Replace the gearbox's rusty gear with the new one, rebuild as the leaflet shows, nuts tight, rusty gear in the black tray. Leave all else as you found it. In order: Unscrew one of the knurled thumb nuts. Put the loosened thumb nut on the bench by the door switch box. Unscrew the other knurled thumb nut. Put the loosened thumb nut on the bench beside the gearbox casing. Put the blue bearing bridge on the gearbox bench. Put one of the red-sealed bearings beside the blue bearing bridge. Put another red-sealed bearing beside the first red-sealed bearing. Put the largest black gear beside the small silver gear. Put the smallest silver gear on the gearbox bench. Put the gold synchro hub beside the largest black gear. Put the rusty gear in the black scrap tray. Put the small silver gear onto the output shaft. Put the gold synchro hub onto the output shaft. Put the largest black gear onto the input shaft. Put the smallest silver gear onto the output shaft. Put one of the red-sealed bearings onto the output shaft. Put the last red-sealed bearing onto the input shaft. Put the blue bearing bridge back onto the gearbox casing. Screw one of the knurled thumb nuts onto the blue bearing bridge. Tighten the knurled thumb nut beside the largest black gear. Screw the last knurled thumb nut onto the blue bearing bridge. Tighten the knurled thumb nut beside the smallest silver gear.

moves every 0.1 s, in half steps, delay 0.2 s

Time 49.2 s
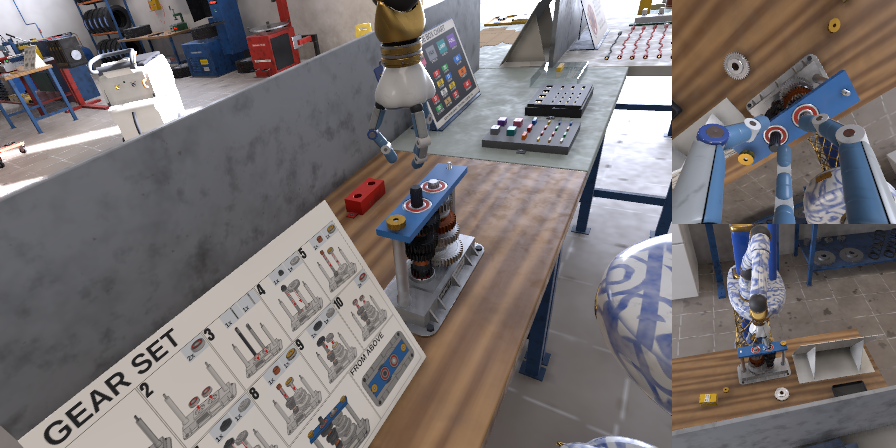C533 R517571397500600501592500461038t500473646i524514647m477513647e573479348

R466498411498532499500e480506426
R474500434497520501500e466518416
R479498452499512502500e471518431
R491500476e485512465
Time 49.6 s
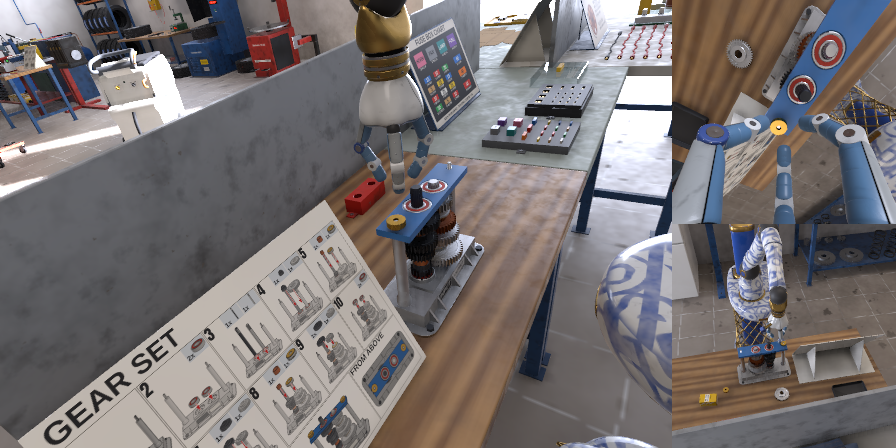C533 R511570381500600500582500443038t500473646i524514647m477513647e571480333

R499500493
hold
hold
R500500500
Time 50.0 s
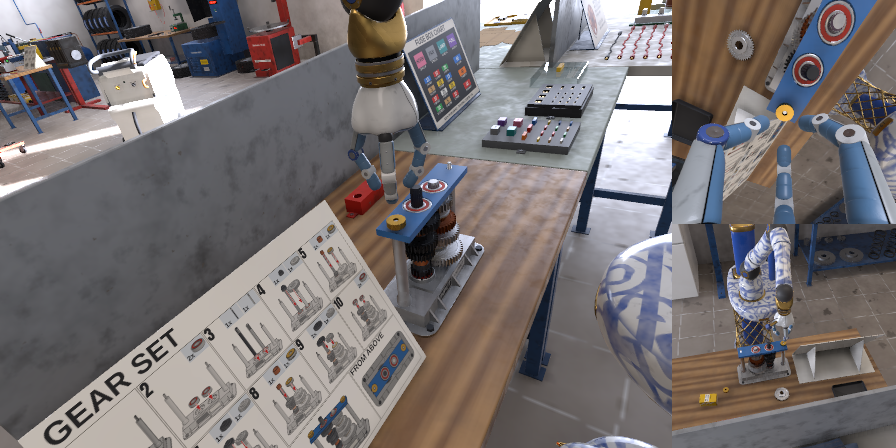C533 R510570378499600500581501441038t500473646i524514647m477513647e569481328

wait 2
R502514501e488508493
R503532499e477516483
R503550499e466526477
R502558501e464528482
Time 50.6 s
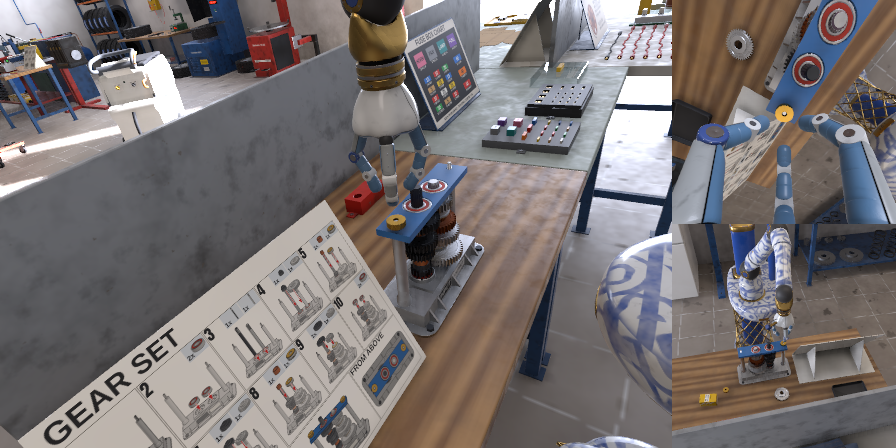C533 R510573378500600500581500441038t500473646i524514647m477513647e567483326

R500552500e473522493
R500536500500500500500e485514500
R502518501e493506501
Re497502501
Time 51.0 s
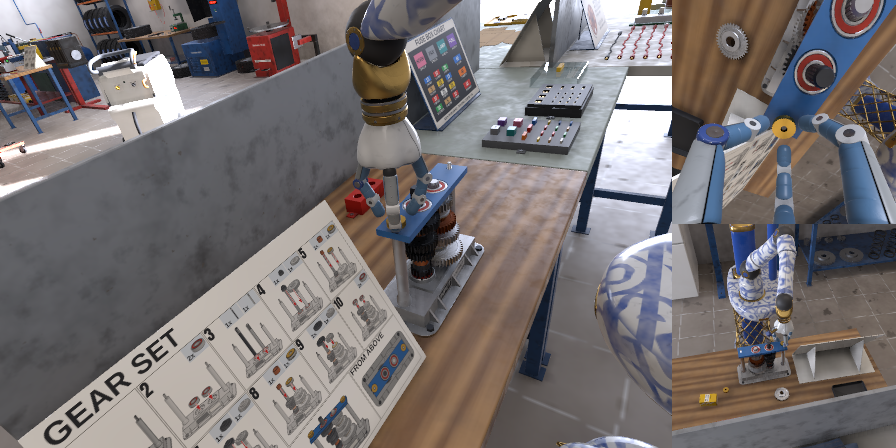C533 R510584378500600500581500441038t500473646i524514647m477513647e561487324

hold
hold
R500502500
R501506503
R502508505
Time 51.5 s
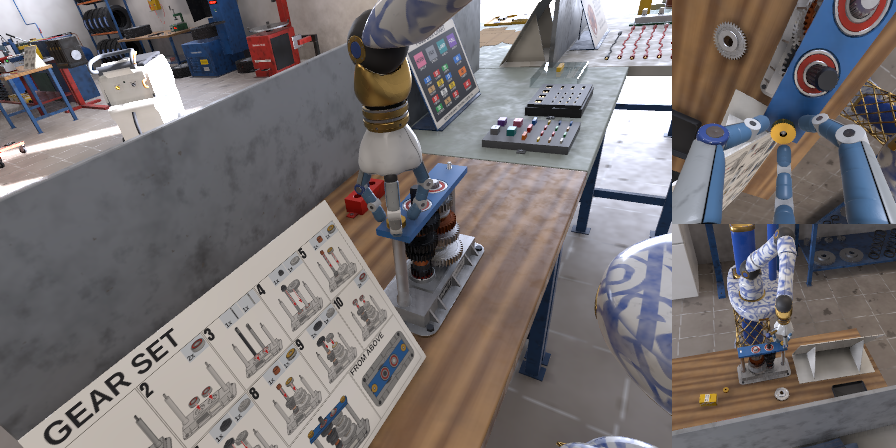C533 R511585378500600500581500441038t500473646i524514647m477513647e561488324

R502510505
R501510503
R498498499
Ri502500501
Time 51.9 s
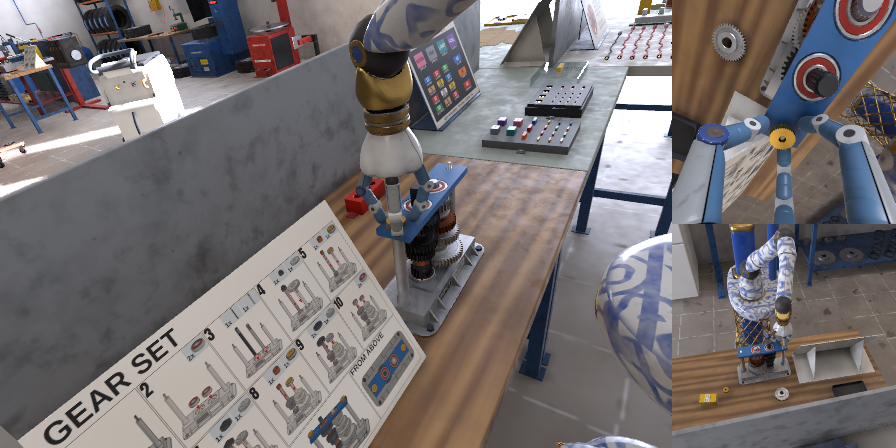C533 R511586379500600500581500441038t500472646i522514645m477513647e560488325

Ri502500501
Ri501500500
hold
hold
R502498501t500504500i496498500m504497500
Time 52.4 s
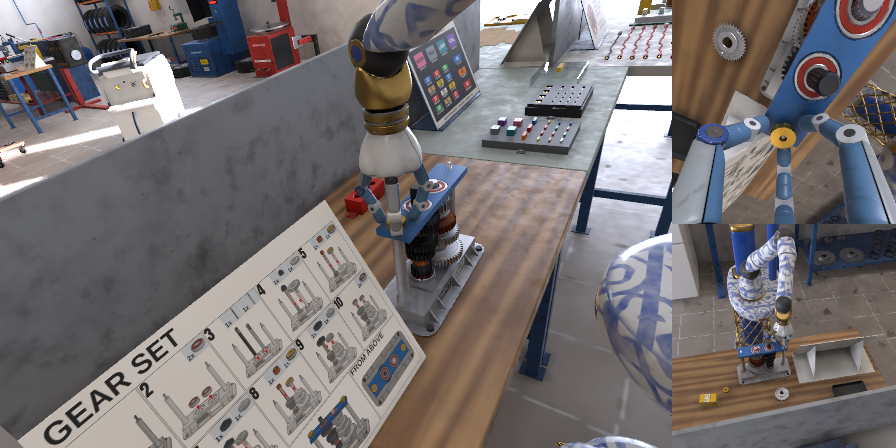C533 R511586379500600500581500441039t500472646i524514646m477513647e560488325

R502496501500498500500m505497500
R500498500501482498500t500504500i496498500
R500498500501460498500t500504500i496498500m501500499
R501500503500428500500t500504500i496498500
R502500501500402500500t500505500i496498500
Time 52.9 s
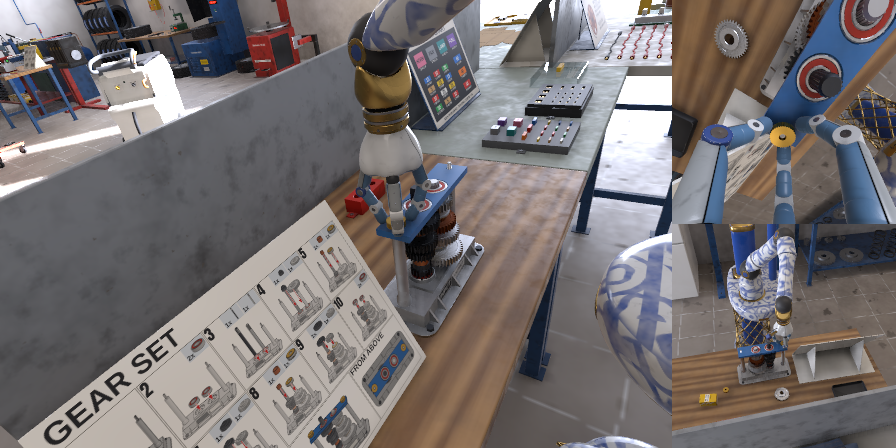C533 R511585379501600500588500453030t500477646i520512646m480511647e561487325

R502498501500390500500t500499500i496497500
R501498498498384499500i496497500
R501500498498384499500t500500499i496497500
R500500500500382500500t500506498i497498498m504498499
